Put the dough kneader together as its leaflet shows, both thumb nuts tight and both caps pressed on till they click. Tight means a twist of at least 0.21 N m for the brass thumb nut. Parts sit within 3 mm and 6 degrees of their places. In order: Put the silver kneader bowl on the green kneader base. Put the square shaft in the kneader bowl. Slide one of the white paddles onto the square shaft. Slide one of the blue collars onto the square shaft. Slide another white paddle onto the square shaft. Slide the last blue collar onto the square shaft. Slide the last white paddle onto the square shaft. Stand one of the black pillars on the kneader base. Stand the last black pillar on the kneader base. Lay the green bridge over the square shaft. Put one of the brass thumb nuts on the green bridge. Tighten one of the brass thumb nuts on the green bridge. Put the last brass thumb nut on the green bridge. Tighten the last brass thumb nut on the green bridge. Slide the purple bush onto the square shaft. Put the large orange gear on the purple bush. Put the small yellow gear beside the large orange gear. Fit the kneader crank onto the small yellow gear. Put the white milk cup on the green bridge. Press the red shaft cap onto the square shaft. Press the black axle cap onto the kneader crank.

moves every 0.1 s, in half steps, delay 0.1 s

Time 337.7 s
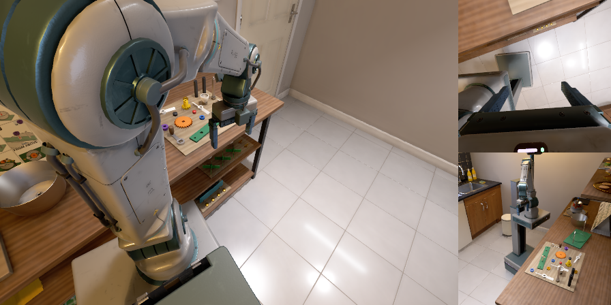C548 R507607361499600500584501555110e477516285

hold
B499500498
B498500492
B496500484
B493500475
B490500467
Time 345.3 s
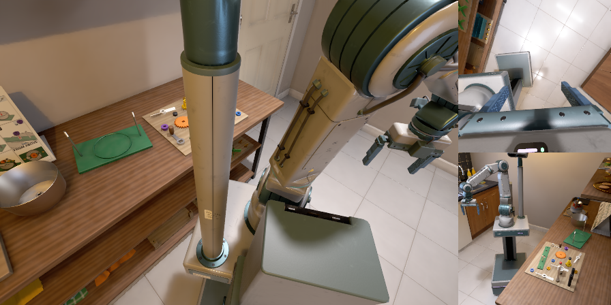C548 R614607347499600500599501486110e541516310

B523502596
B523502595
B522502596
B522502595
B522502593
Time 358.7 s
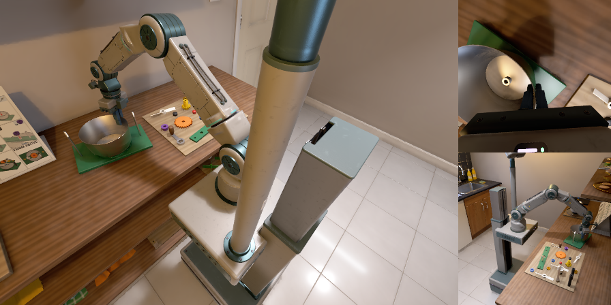C548 R389652425496599489527512596005e459550398

R500502500500500500519
hold
hold
hold
R500494500
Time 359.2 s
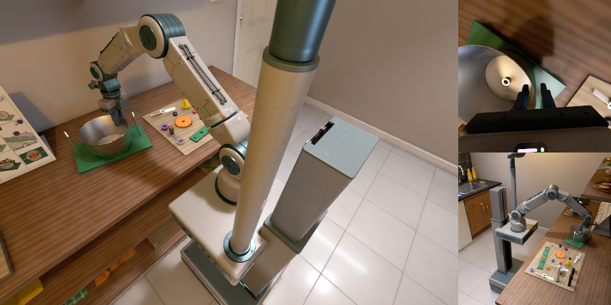C548 R389653425496599489527511596024e459551398

R500482500
R502460501
R505432503
R521424516500502500500
R548438540500506500500
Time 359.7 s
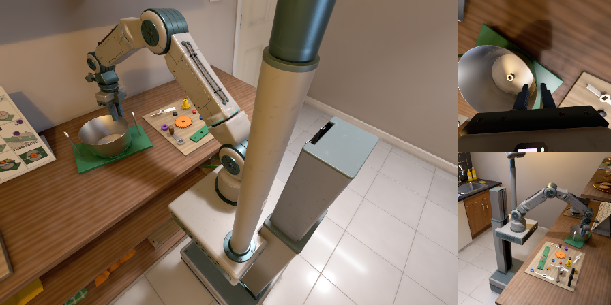C548 R390641426496599489527511596024e463545396

R571462560501510498500
R584480570503512499500
R587488569504514497500
R589492570502514496500
R588492572501512498500
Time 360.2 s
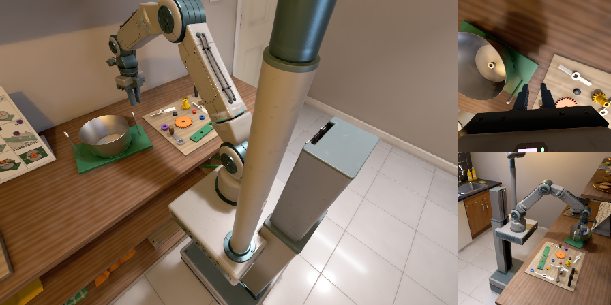C548 R410635443496600492538509592024e475539398

R590494573503512499500
R590492573504512497503
R588492572504514497500
R588492572504514497500
R588492572503512499500
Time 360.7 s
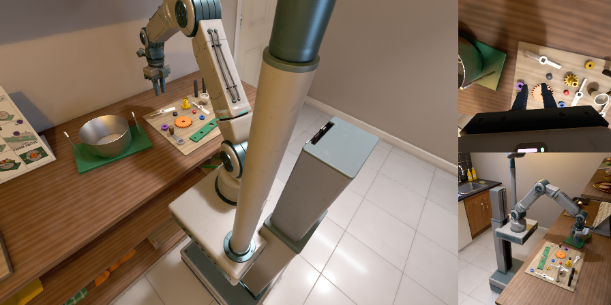C548 R433633462497600494548507587027e485538403

R589492570503512499500
R588492572502514496500
R588492572502514496500
R588492572504512497500
R589492570503512499500
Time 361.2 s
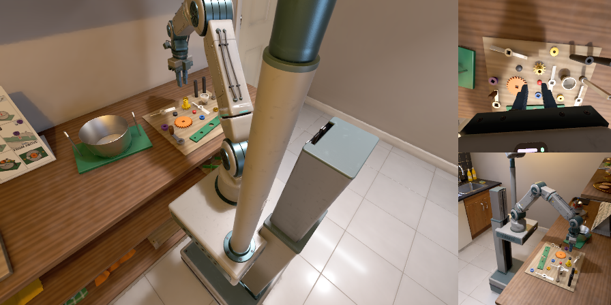C548 R455631481498600496558504582027e492540410

R589490570503512499500
R588492572503514499503
R588492572504514497500
R583494567504512497500
R577494562504510497500
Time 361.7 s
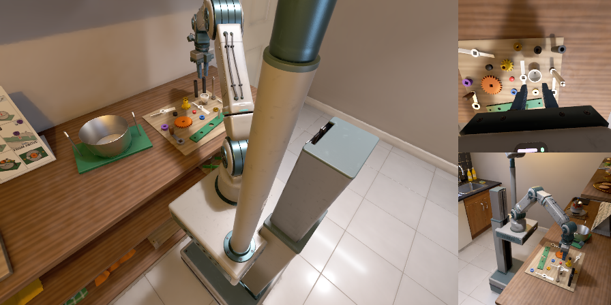C548 R477629499499600499567501575030e500545418

R562494551503508499500
R544496534501506498500
R523498517500504500500
R510500507
hold
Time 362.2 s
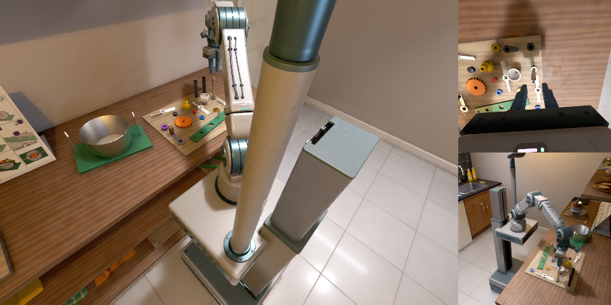C548 R487628508499600500570501571030e504550423

hold
hold
hold
R497510501
R494524499501500498500
R492546498501502498500
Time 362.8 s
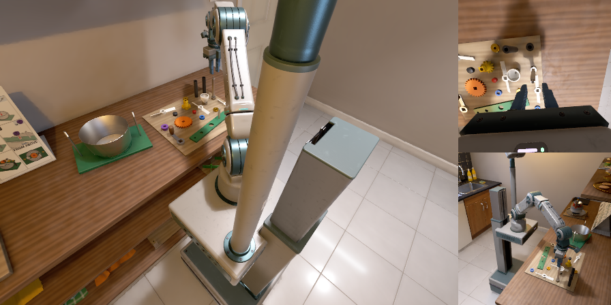C548 R487630508500600500570500571030e503551424

R492560498
R496566500
R497562501
R498548499
R500534500
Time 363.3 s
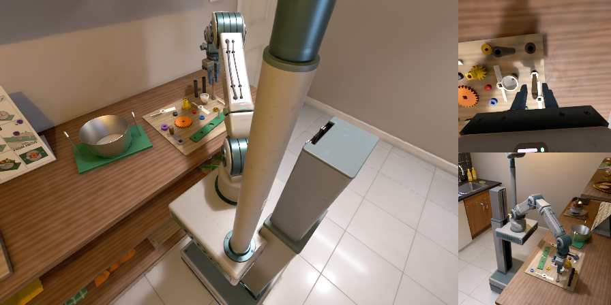C548 R486645507500600500571500571030e502555427

R500516500
hold
hold
R500498500500500500470
hold
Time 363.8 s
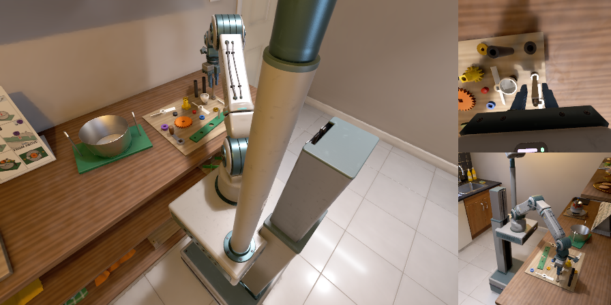C548 R486647507500600500571500571023e501556427

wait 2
R500498500
R500488500
R500470500
R498442499
R490418493
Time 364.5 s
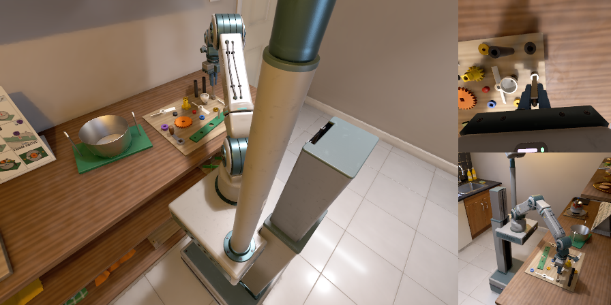C548 R486643507500600500571500571012e502554426

R464418477500502500500
R435432459
R413456444500504500500
R407472439500504500500
R407482435500504500500
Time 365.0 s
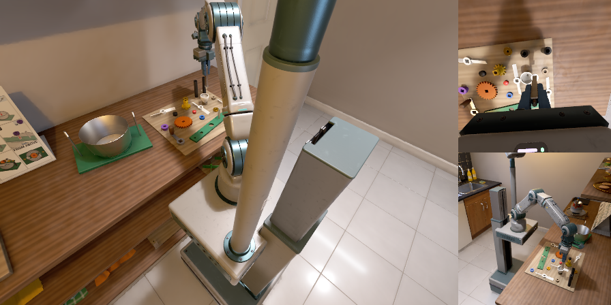C548 R472627498500600500572500569012e496544416

R405486434500504500500
R406486432500504500500
R406488432500504500500
R409488431500504500500
R410488427499504502500
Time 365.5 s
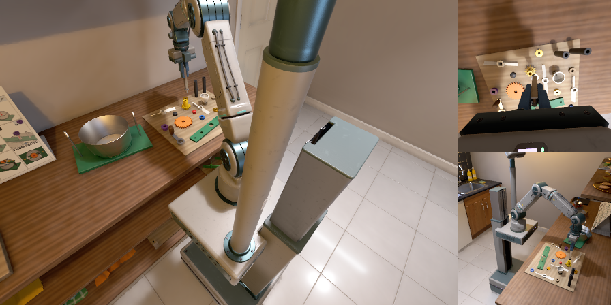C548 R448624481501600501575499566012e486538405

R413488426497504501500
R414488425498504499500
R415488423500504500500
R415488421500504500500
R418486420499504502500
